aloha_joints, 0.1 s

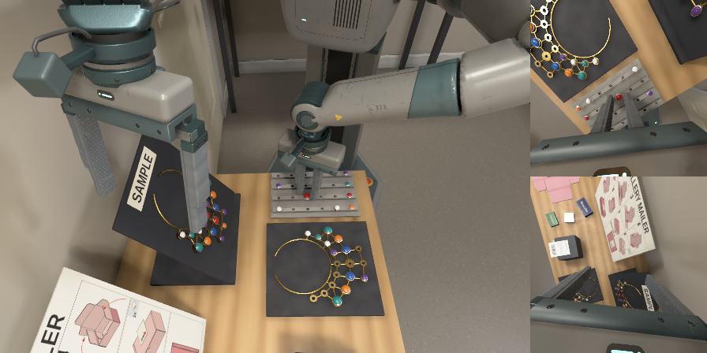R joints 102 0 -67 41 71 -103 38, 808 -31 352, 25 0 -97, 0 -100 0, 128. L joints 103 24 -118 117 90 -64 87, 503 83 32, 0 0 -100, -5 -100 0, 24. Torso joints 708. Base. Camera 961 211 697, -55 -28 -79, -40 91 -5
[1.789, 0.416, -2.064, 2.043, 1.569, -1.123, 1.527, 0.19, 1.788, 0.006, -1.170, 0.723, 1.239, -1.804, 0.668, 1.00, 0.708, 0.000, 0.000, 0.000]

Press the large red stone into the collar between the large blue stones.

[1.782, 0.407, -2.087, 2.038, 1.554, -1.101, 1.533, 0.19, 1.788, 0.006, -1.170, 0.722, 1.239, -1.803, 0.667, 1.00, 0.708, 0.000, 0.000, 0.000]
